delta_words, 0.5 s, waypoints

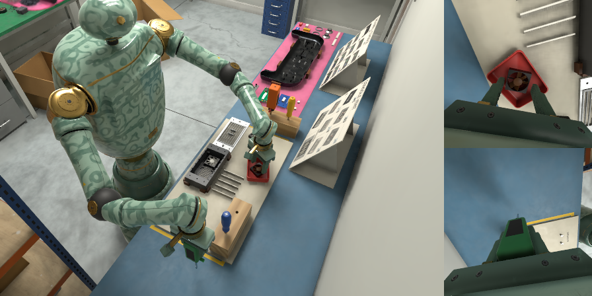R -74 866 377, -1 100 0, -88 -1 47, 42. L 156 1003 786, 0 100 -1, -57 0 82, 56. Base. Camera 1057, 0 75 66, 100 -1 0

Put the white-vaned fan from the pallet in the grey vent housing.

R up 1 close 10 L right 1 up 25 away 30 ccw 20 B500500500
